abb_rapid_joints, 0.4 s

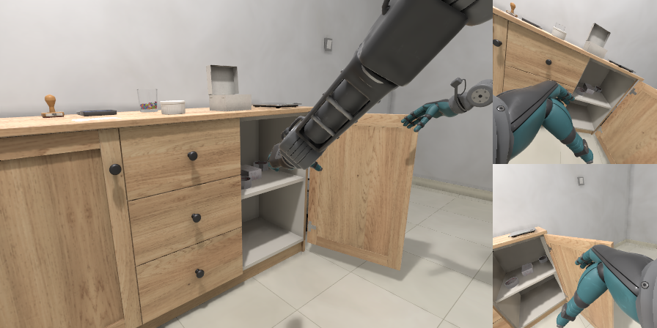R joints -46 4 7 118 -6 -11 69, 345 -295 751, 60 41 -69, 65 -75 12, 96, tips 15 -12 123, 21 106 124, 4 106 125, -13 107 122. L joints -10 44 -31 83 -15 19 112, 418 235 684, 18 -83 -53, -98 -19 -3, 96, tips 15 12 123, 21 -106 124, 4 -106 125, -13 -107 122. Torso joints 370. Base. Camera -79 824 875, 75 -62 -24, -64 -77 -1
T_ROB_R: MoveAbsJ [-45.9,3.6,7.2,117.9,-5.9,-11.3,69.3], vmax, fine, tool0;
T_ROB_R: g_MoveTo 96.0;
T_ROB_R: Set_thumb [15.0,-12.0,123.1];
T_ROB_R: Set_index [21.1,105.6,124.2];
T_ROB_R: Set_middle [4.0,106.3,125.3];
T_ROB_R: Set_ring [-12.5,106.7,121.6];
T_ROB_L: MoveAbsJ [-10.3,44.0,-31.3,83.0,-15.1,18.6,112.2], vmax, fine, tool0;
T_ROB_L: g_MoveTo 96.0;
T_ROB_L: Set_thumb [15.0,12.0,123.1];
T_ROB_L: Set_index [21.1,-105.6,124.2];
T_ROB_L: Set_middle [4.0,-106.2,125.3];
T_ROB_L: Set_ring [-12.6,-106.9,121.5];
Set_torso [370.5];
Set_base [0.0,0.0,0.0];

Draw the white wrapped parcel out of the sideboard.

T_ROB_R: MoveAbsJ [-45.2,3.6,7.0,117.7,-5.8,-11.6,69.3], vmax, fine, tool0;
T_ROB_R: Set_thumb [14.9,-12.0,123.1];
T_ROB_L: MoveAbsJ [-9.6,44.1,-31.6,82.7,-15.2,18.6,112.5], vmax, fine, tool0;
Set_base [18.5,0.2,2.4];
